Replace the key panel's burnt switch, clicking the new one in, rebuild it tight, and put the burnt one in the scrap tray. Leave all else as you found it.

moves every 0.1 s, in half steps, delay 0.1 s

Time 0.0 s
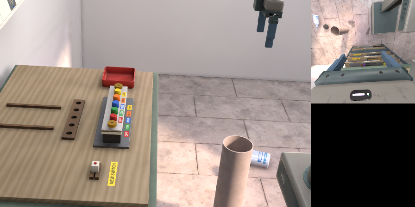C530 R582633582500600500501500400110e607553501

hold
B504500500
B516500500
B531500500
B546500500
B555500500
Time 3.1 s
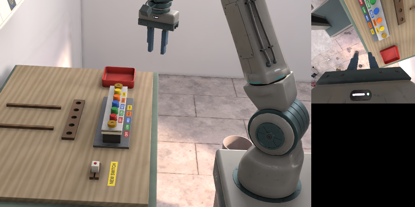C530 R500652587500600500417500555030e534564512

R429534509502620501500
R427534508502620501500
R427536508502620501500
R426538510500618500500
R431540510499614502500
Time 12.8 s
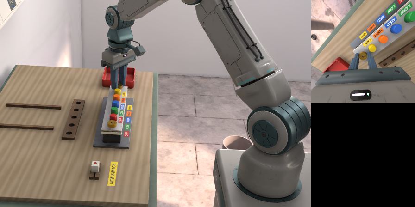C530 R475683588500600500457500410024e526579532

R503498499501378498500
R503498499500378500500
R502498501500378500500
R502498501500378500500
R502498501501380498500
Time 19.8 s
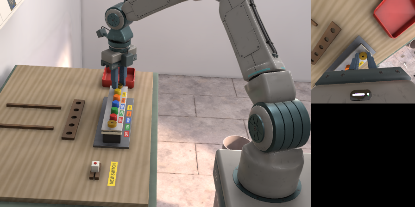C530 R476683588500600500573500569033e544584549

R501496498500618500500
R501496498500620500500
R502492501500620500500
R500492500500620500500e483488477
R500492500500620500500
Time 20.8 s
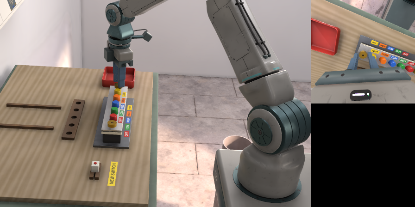C530 R476680588500600500521500402030e532578536

R500500500500620500500
R500500500500620500500
R500500500500620500500
R501502498500618500500
R501504498500618500500
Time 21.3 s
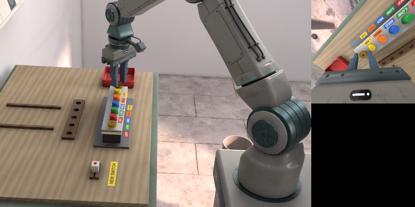C530 R476680588500600500425500434030e525578529

R500506500500620500500
R500508500500620500500
R500508500500620500500
R500508500500620500500
R500506500500620500500
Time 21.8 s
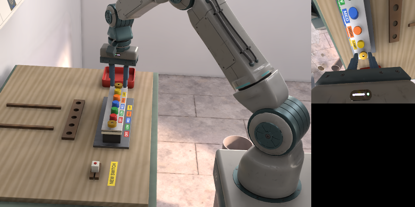C530 R476682588500600500406500533030e517581524

R500504500500618500500
R501502498500604500470
R500500500500526500500
R501500498500438500500
R501500498500388500500
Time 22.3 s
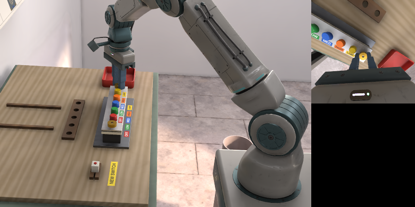C530 R476683588500600500429500570023e514582522

R501500498500380500500
R501500498500378500500
R500500500500378500500
R500500500500378500500
R500500500500380500500
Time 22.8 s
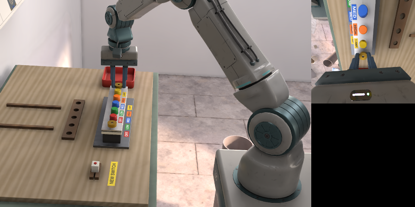C530 R476683588500600500404500471023e521580527

R501500498500380500500
R501500498500380500500
R500500500500380500500
R500500500500380500500e532502530
R500500500500380500500
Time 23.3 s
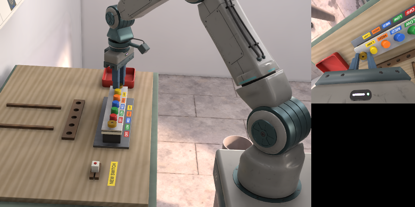C530 R476683588500600500479500402023e529579534

R500500500500380500500
R500500500500380500500
R500500500500380500500
R500500500500380500500
R500500500500380500500
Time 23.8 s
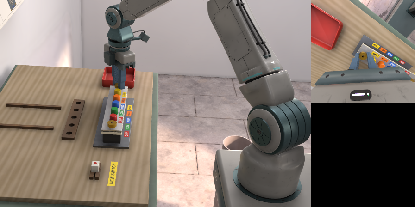C530 R476683588500600500575500434023e535580541

R500500500500380500500
R500498500502380501500
R500498500502380501500
R500498500500380500500
R500498500500380500500
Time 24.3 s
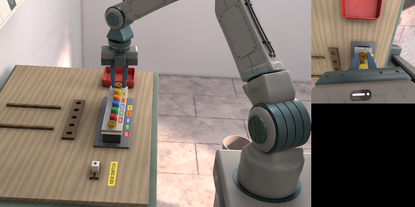C530 R476682588500600500594500533023e542583547

R500498500500388500500
R500498500500428500500
hold
R500498500500496500500
hold
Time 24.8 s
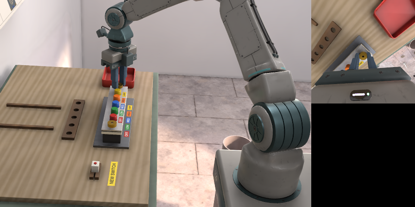C530 R476682588500600500564500577023e545585550

R500498500500508500510
R500500500500546500507
R501500498500590500500
R500498500500614500500
R500494500500620500500
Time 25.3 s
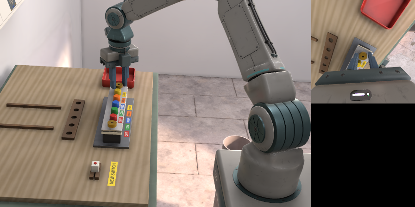C530 R476682588500600500594500534030e542583547

R500492500500620500500
R500492500500620500500
R501492498500620500500e481488476
R500492500500620500500
R500496500500620500500
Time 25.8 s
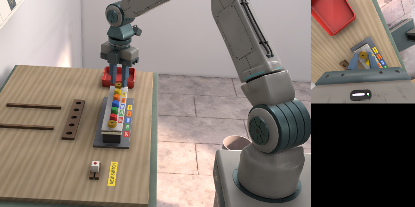C530 R476680588500600500576500435030e536579540

R500498500500620500500
R501500498500620500500
R500500500500620500500
R500500500498620499500
R500500500498620499500
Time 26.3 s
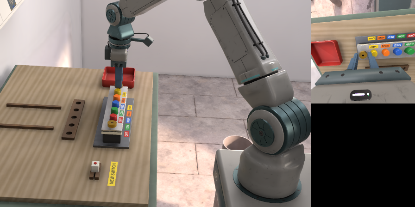C530 R476680588500600500479500402030e529578533

R501500498500620500500
R501502498500620500500
R500504500500620500500
R500506500500620500500
R500506500500618500500
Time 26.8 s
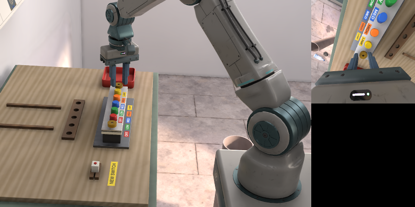C530 R476681588500600500404500471030e522579527

R500506500500618500500
R500508500500620500500
R500508500500620500500
R501504498500620500500
R500500500500604500470
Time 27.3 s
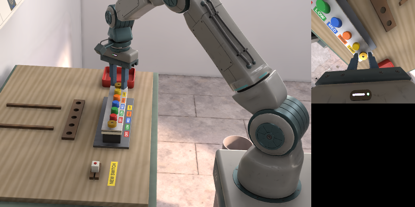C530 R476682588500600500427500569030e515582522

R500500500500524500500
R500500500500434500500
R500500500500384500500
R500500500500372500500e536488531
R500500500500372500500
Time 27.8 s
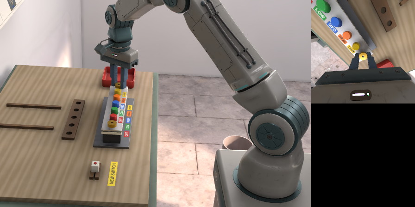C530 R476682588500600500405500530024e518580524

R500500500500374500500
R500500500500374500500
R500500500500374500500
R500500500500372500500
R500500500500374500500
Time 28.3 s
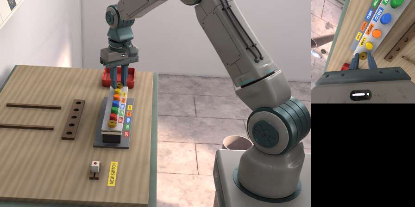C530 R476682588500600500431500427024e526579531

R500500500500374500500
R500500500500374500500
R500500500501372498500
R500500500500374500500
R500500500500374500500
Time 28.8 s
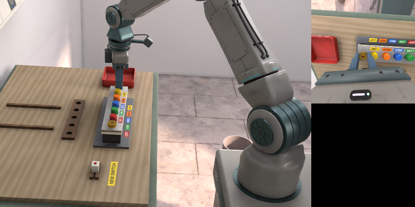C530 R476682588500600500535500406024e533579538

R500500500500374500500
R500500500500374500500
R500498500500374500500
R500498500500372500500
R500498500500372500500
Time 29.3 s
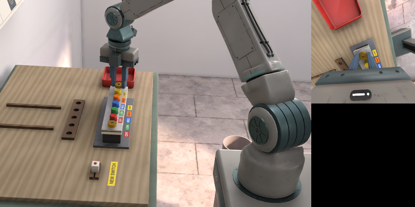C530 R476682588500600500600500491024e539581544

R500496500500374500500
R500496500500380500500
R500496500500402500500e527514526
R500496500500428500500
R500496500500442500500
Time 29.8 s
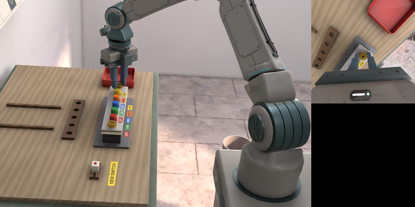C530 R476682588500600500567500575024e546585551

R501498498500446500500e532528535
R501496498500456500500e549546553
R500496500499476502500
R500496500499492502500
hold
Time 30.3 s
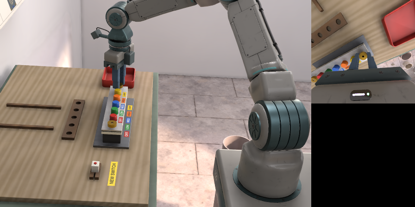C530 R476682588500600500541500591023e553591558

hold
R500498500500500500510
R500498500500500500506
R501494498
R503490499498508499500e506500502
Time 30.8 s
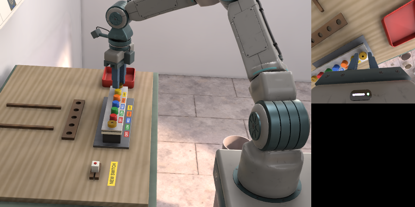C530 R476681588500600500541500591029e553591558

R503498499500546500500e498494495
R502512501500586500500
R498512499500608500500
R498504499500614500500
R500500500500614500500
